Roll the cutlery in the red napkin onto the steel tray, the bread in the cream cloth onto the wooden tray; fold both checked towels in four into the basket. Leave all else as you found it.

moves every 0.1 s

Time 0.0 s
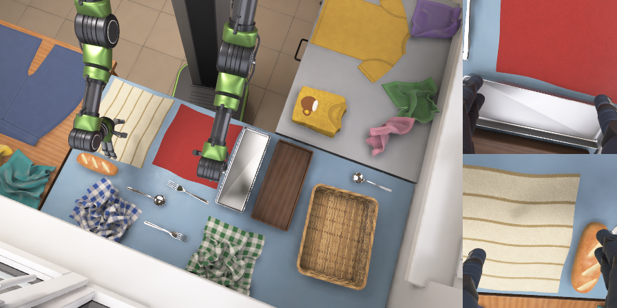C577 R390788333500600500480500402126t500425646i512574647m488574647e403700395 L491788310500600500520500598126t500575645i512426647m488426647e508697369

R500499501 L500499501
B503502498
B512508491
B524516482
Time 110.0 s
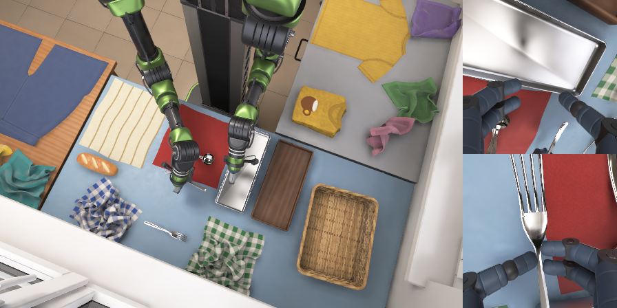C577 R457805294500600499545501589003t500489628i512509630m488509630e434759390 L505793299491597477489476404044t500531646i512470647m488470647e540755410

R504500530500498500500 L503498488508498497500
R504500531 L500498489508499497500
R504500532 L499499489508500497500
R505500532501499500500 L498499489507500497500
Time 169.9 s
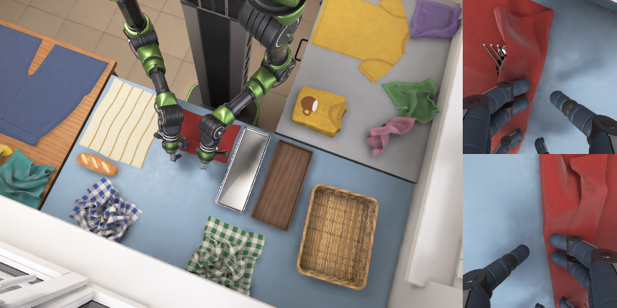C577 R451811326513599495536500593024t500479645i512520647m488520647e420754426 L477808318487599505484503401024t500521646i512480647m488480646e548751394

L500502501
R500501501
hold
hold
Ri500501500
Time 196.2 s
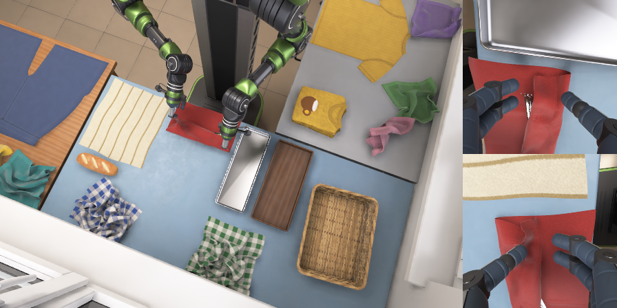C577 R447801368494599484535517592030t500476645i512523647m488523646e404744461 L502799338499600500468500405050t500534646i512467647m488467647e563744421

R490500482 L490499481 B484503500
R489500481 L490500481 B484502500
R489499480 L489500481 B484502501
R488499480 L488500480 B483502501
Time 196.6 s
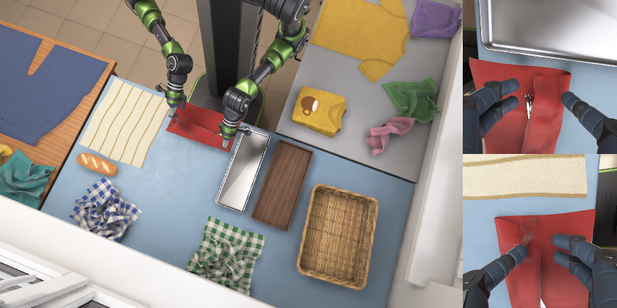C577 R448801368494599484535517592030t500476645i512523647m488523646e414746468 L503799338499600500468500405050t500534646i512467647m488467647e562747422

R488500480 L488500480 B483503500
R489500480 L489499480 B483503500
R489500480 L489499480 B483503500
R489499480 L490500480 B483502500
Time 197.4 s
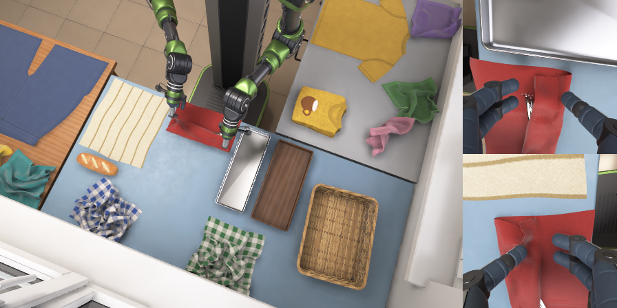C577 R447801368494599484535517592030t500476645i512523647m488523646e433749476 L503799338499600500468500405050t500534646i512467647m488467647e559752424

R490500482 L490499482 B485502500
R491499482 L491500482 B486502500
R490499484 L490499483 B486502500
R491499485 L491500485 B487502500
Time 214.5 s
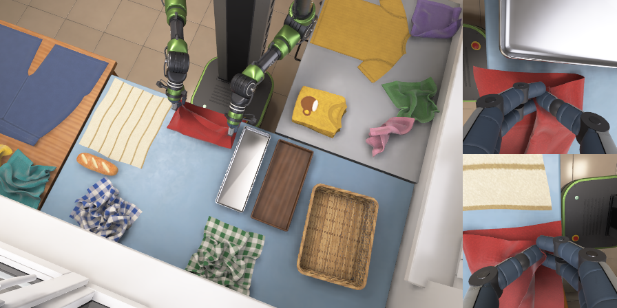C577 R449807380500600500535500594000t500495642i512505644m488506645e447752481 L507806348493598482468481407000t500505643i512498644m488493645e571751440

R507501519 L506500517
R506501517 L505500514
R505500513 L505501512
R503500508
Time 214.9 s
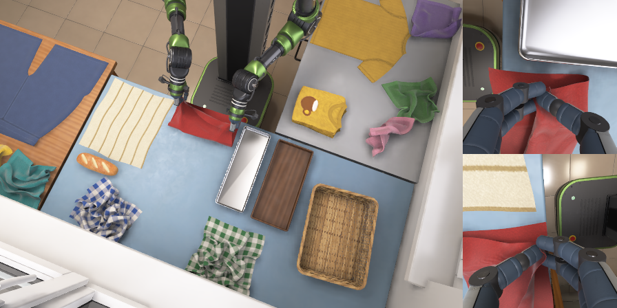C577 R451807384500600500535501594000t500495642i512505644m488506645e446751486 L508806353493598482468481407000t500505643i512498644m488493645e575749443

hold
hold
hold
hold
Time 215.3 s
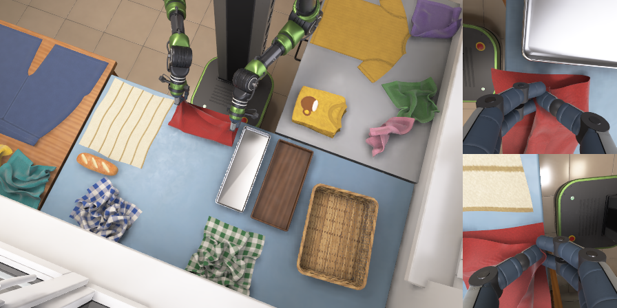C577 R451807385500600500535500594000t500495642i512505644m488506645e445750487 L509807353493598482468481407000t500505643i512498644m488493645e576749443

hold
hold
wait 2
R501500503 L501499503
R502500507 L502499505
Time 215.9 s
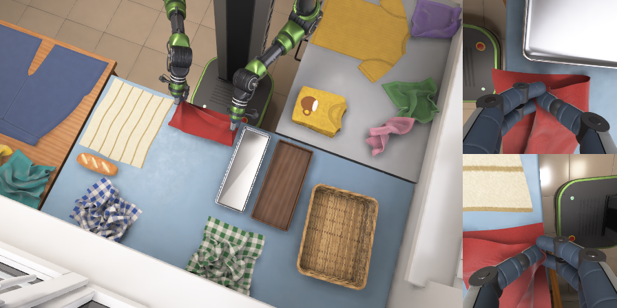C577 R451807385500600500535500594000t500495642i512505644m488506645e445750487 L509807354493598482468481407000t500505643i512498644m488493645e576749443

R504500511 L503500508
R506500515 L504500511
R507501517 L505500513
R507501518 L505499514
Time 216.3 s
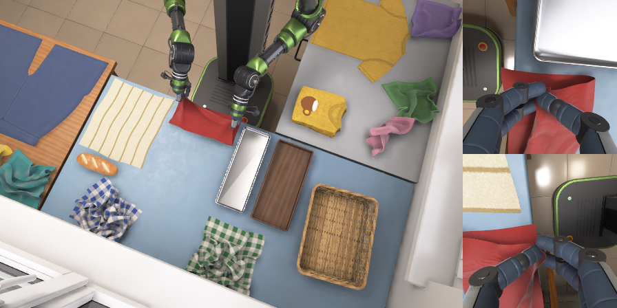C577 R453807390500600500535500594000t500495642i512505644m488506645e444749490 L510807357493598482468481407000t500505643i512498644m488493646e578748445

R506501518 L505500514
R506501519 L505499513
R507501518 L506500513
R507501518 L506500513
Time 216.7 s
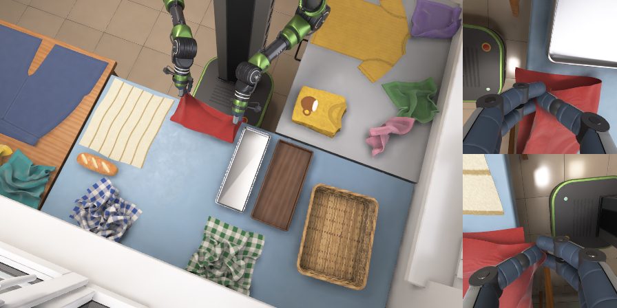C577 R455807395500600500535501594000t500495642i512505644m488506645e440747495 L511806360493598482468481407000t500505643i512498644m488493646e582746446

R506500516 L504500512
R505500513 L504500509
R503500508 L502500506
hold
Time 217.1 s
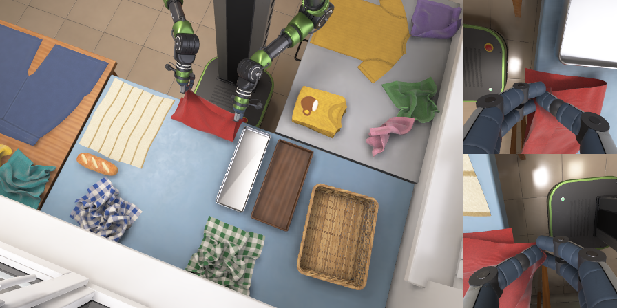C577 R456807399500600500535501594000t500495642i512505644m488506645e437745497 L513807364493598482468481407000t500505643i512498644m488493646e585745447

hold
hold
hold
hold
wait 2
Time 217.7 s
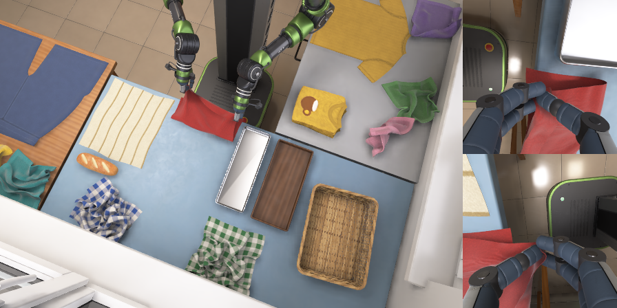C577 R456808399500600500535500594000t500495642i512505644m488506645e437745498 L513807364493598482468481407000t500505643i512498644m488493646e585744447

R500494499501501500500 L500496500
R499488498502501499500 L500492499
R498478494502501499500 L499486497
R496472491503501499500 L499482494500499500500
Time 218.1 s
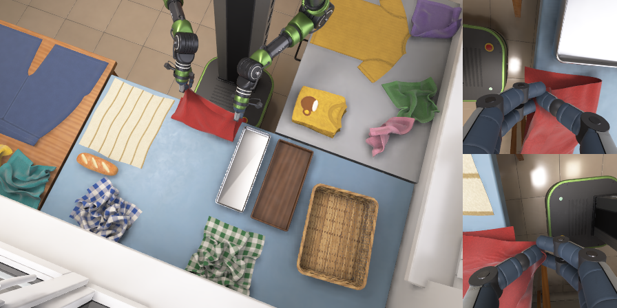C577 R456804398501600501536499593000t500495642i512505644m488506645e438746497 L512804363493598482468481407000t500505643i512498644m488493645e585744447

R495467486503501499500 L497479491501499500500
R493466481503502499500 L496478487501498500500
R491467476504502499500 L494479484
R489469471504502499500 L493481481
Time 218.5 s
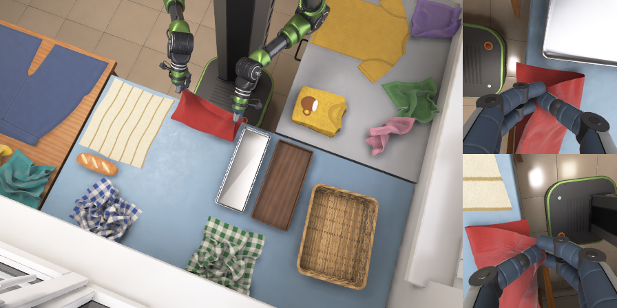C577 R454794393502600504538495593000t500495642i512505644m488506645e443749491 L511798360494598483470482406000t500505643i512498644m488493645e582746446

R487472467504501499500 L491483478501499500500
R486474463503501499500 L491484475
R484477459503501499500 L489485472501498500500
R483480455503501499500 L489487470
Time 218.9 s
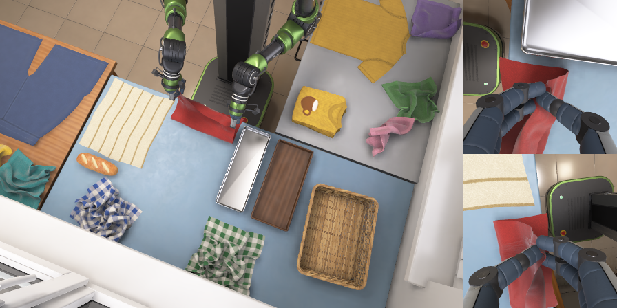C577 R449785381503600509539491592000t500495642i512505644m488506645e448753476 L508793351494599484471483406000t500505643i512498644m488493645e574750442

R482484453503501499500 L488490469
R481488451503501499500 L488492467501499500500
R481492450503502499500 L488495466
R480496449503502499500 L487497465501498500500
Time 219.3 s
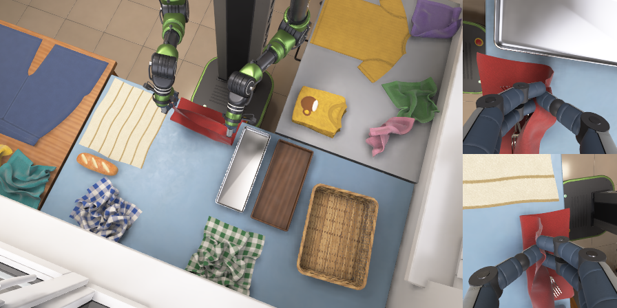C577 R444782365505599512540487591000t500495642i512505644m488506645e450755457 L504790341494599485472484405000t500505643i512498644m488493646e566753434

R480500449 L487499465
R481503450503501500500 L487501466
R481507451503501500500 L487503466500499500500
R482510453503501499500 L487505467500499500500
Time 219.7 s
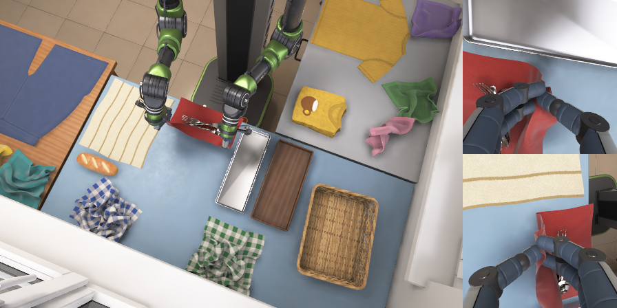C577 R438783351506599516541484590000t500495642i512505644m488506645e448754440 L500791331494599486474485405000t500505643i512498644m488493646e558755425

R483514455502502499500 L488507468501498500500
R484517458502502499500 L489508470
R485521461502502499500 L490510473
R486523465503501499500 L491512476500499500500
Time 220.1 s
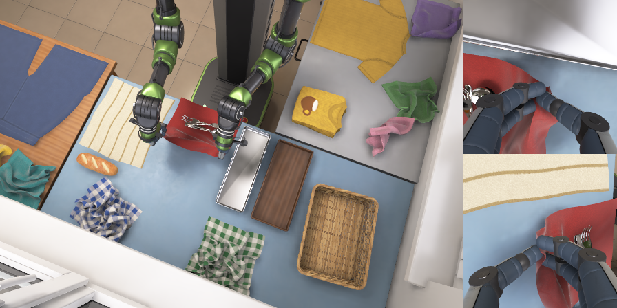C577 R432789336507598519543479588000t500495642i512505644m488506645e446750426 L496794320495599487475486404000t500505643i512498644m488493646e552755416

R488525470503501499500 L492513480501499500500
R490527475503501500500 L493514483501498500500
R493529480502501500500 L494515486
R494530485502501500500 L496515490
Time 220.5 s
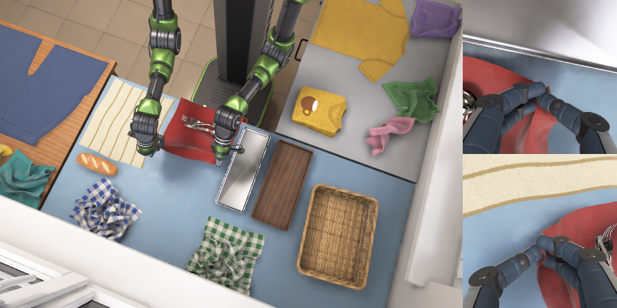C577 R429798328508597523543476587000t500495642i512505644m488506645e444746417 L494799315495599488477487404000t500505643i512498644m488493646e548755411

R496527490502501499500 L497513493500499500500
R497521494 L498511496
R499514498
R500506500500501500500
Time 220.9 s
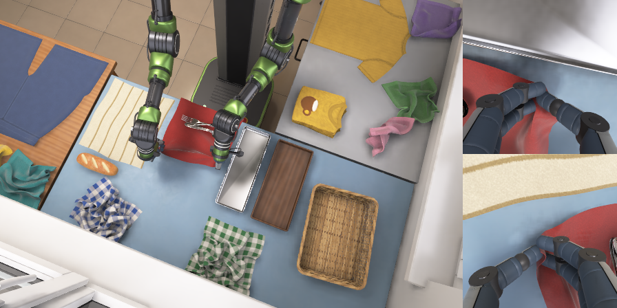C577 R428804326509596525544474586000t500495642i512505644m488506645e443744413 L493802313495599488478488403000t500505643i512498644m488493646e547755409

hold
hold
hold
hold
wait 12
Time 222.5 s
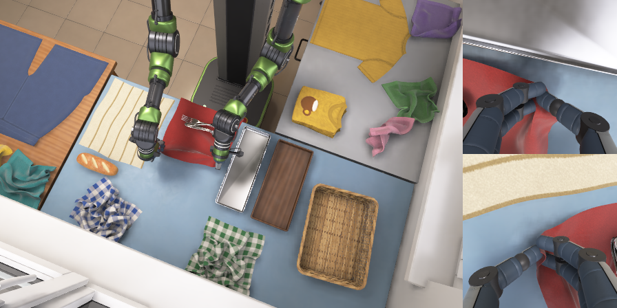C577 R428805326509597524544474586000t500495642i512505644m488506645e443744413 L493802313495599488478487403000t500505643i512498644m488493646e547755409

hold
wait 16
R499504499 L500505500
R499508497 L500512498
R498512495 L499517497
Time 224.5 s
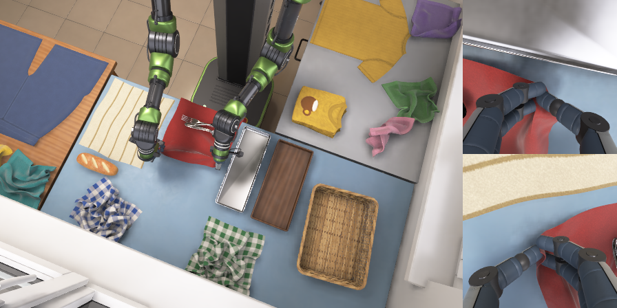C577 R428806325509597524544474586000t500495642i512505644m488506645e443744412 L493804313495599488477487403000t500505643i512498644m488493646e547755409

R498513495 L499519497501500500500
R498512496 L499516497503499499500
R498510496 L499514498505499498500
R499509497 L499512498506499497500
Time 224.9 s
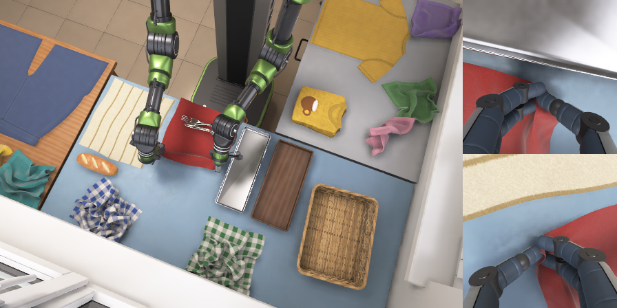C577 R428810324509596525544474586000t500495642i512505644m488506645e443742410 L493809312496599490478489403000t500505643i512498644m488493646e546754407

R499509498 L499512499507500497500
R499506498t500505498i500496498m500494498 L499508498t500494497i500502499m500507497
Rt500497502i500504501m500502501 L499505498503500499500t500503501i500494502m500499500
R499500498t500492503i500508502m500507502 L499502498t500509503i500490503m500494501
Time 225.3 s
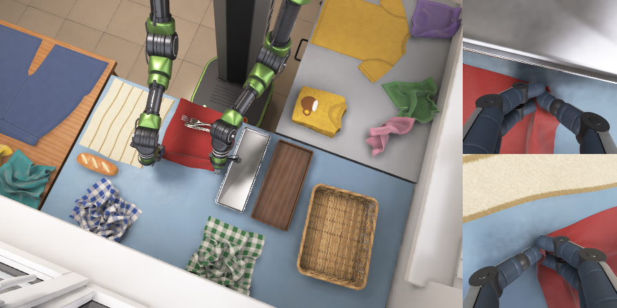C577 R427813322509596525544474586000t500494643i512505645m488506645e442742409 L493813311499600497478496403000t500505643i512496644m488493646e544754403

Rt500489503i500510502m500508501 L499500498t500510503i500490502m500493501
R499499498t500490502i500510502m500509501 L499499498t500511502i500490501m500491501
Rt500495501i500505501m500505500 L499499498t500505501i500495501m500496501
R499498498t500495500i500505500m500506500 L500500498t500506500i500494500m500494500
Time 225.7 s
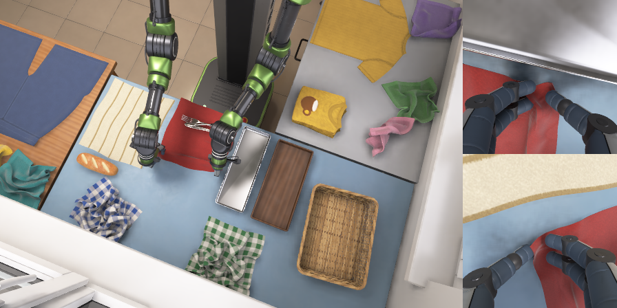C577 R427813322509596525544474586015t500484646i512515647m488515646e442741408 L492813310499600497478497402014t500516646i512486646m488485647e543754402

R499498498t500496500i500504500 L500500498m500496500
Rt500494500i500505500m500505500 L500500498t500506500i500494500m500494500
R500499499t500496500 L499500498t500503500i500496500m500497500
R500499499t500495500i500505500m500505500 L499500498t500505500i500494500m500495500
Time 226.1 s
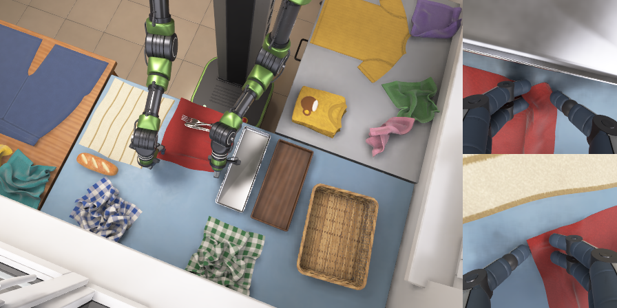C577 R427812321509597524544474586023t500479646i512519647m488519646e442741407 L492813309499600497478497402023t500521646i512481647m488480647e542753402

R499498499 L499498498m500496500
R499492499 L499492499
R500486500 L500486500
R500480500 L500480501
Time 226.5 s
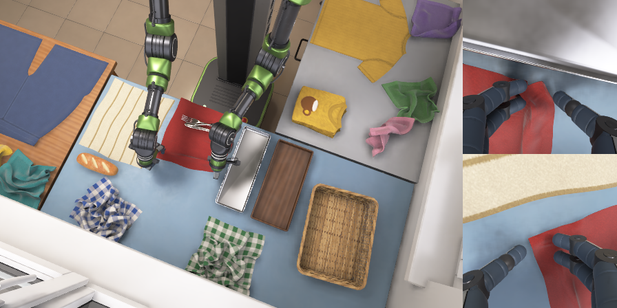C577 R426811320509596525544474586031t500475646i512523647m488523646e442740407 L492812309499600497478497402031t500525646i512476646m488476647e542753401

R501479501 L501480502
R500484501 L501484502
hold
R500495501
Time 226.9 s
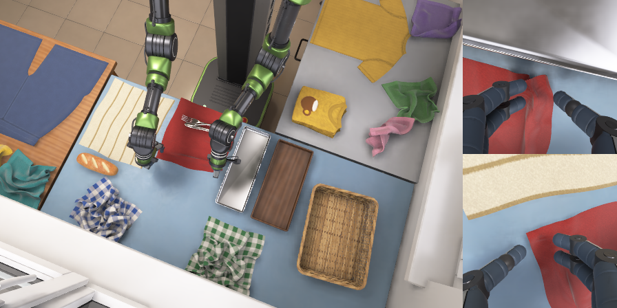C577 R426806320509597524544474586032t500475646i512524647m488524646e442741407 L492807309499600497478497403032t500525646i512476646m488476647e542753401

hold
hold
hold
R502499504499500500500 L501498503
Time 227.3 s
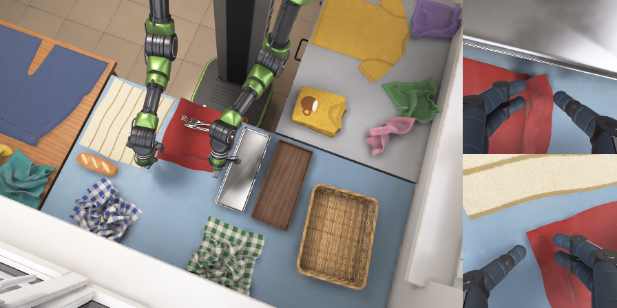C577 R426805320509597524544474586032t500475646i512524647m488524646e442741407 L492806309499600497478497402032t500525646i512476646m488476647e542753401

R503497508497499501500t500499500i500501500m500501500 L502496506498501500500t500501500i500499500m500499500
R506495516494499502500 L504494512497501501500
R508492524492498503500t500498500i500502500m500502500 L506491517495502502500t500502500i500498500m500498500
R512491532489498504500 L509489523493502502500
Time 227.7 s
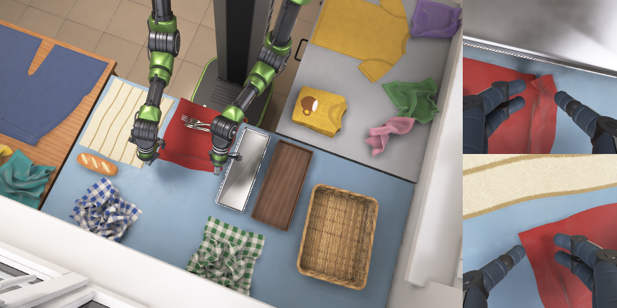C577 R428804324508598520544479587033t500474646i512525647m488525646e443745414 L493805311498600494477494403034t500526646i512475647m488475647e544754405

R514488537487498505500t500498500i500503500m500502500 L510487526492503503500t500502500i500498500m500498500
R515487541486498505500i500502500m500502500 L510486528491503503500
R515487542485497505500t500498500i500502500m500502500 L510486529491503503500t500502500i500498500m500498500
R515489542485497505500m500502500 L511487530490503503500
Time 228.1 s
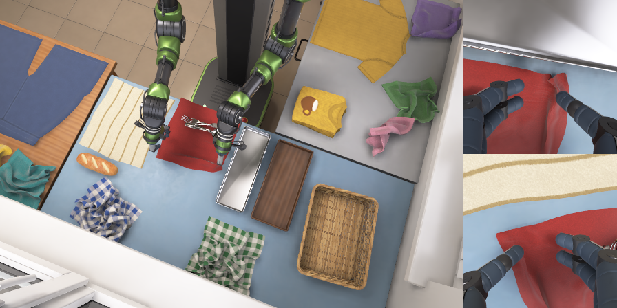C577 R432800337501600503542497591038t500472646i512527647m488527647e447752434 L496800320494599484474483405038t500528646i512473647m488473647e551755416

R515490543485497506500t500498500i500502500m500502500 L512489531490503503500t500502500i500498500m500498500
R516493544485498506500 L513492533490503503500
R516496545485498506500t500498500i500502500m500502500 L514495535489503503500t500502500i500498500m500498500
R517499546484498506500 L515499538489503504500i500498500
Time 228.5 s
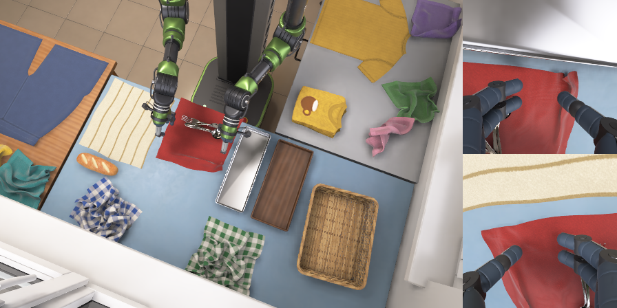C577 R437798350495599487540514591042t500470646i512529647m488529647e450755456 L500798330491596473472472408042t500530646i512471647m488471647e561754429

R517501547484498506500t500498500i500502500m500502500 L515501539488503504500t500502500i500498500m500498500
R518502547484498506500 L515502541488503504500i500498500
R517503547484498507500t500498500i500503500m500502500 L515503541487503503500t500502500i500498500m500497500
R517504547484498507500m500502500 L516503541487503503500t500502500i500498500
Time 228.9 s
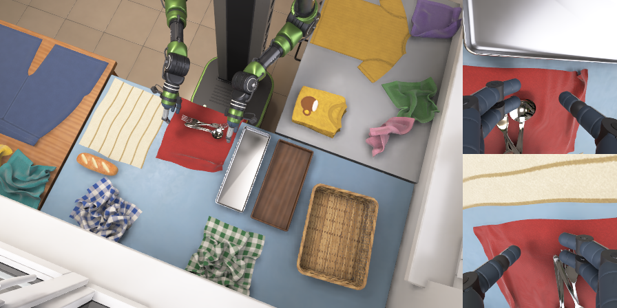C577 R442799364488594470536533587046t500468646i512531647m488531647e448753479 L505799342486591461471459414046t500532646i512469647m488469647e574750442

R517504547485498507500t500498500m500502500 L516504540488503503500t500502500i500498500
R517506546485498506500 L515506539489502504500
R517508544485498506500 L515509539489502504500
R516513540486498505500m500501500 L514513537490502503500
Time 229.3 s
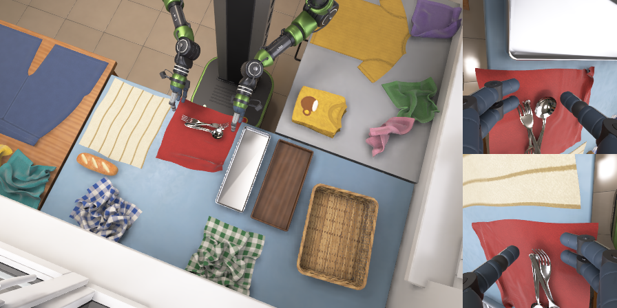C577 R448801378482587455532549581048t500467646i512532647m488532647e438746496 L510801355482585451471448420048t500533646i512468647m488468647e589743448

R514517536487498504500 L513517534491502503500
R512520531489499503500 L511520529492501503500
R510522526491499503500 L509522524494500503500
R507521519493500502500 L507521518495500502500
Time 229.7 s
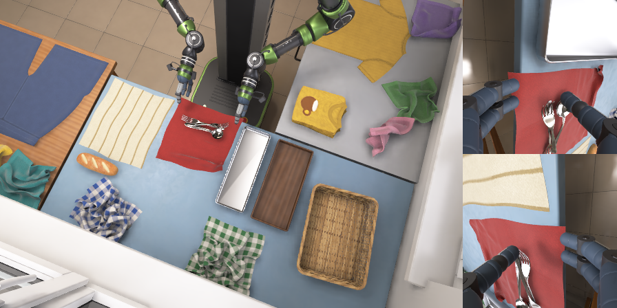C577 R451806387479581446529558576049t500467646i512532647m488533647e423742497 L513806363479581445471441425048t500533646i512468647m488468647e602738441

R505520513 L504520513
R503517507 L503517508498500501500
R502514503 L501514504
R500511501 L501510501
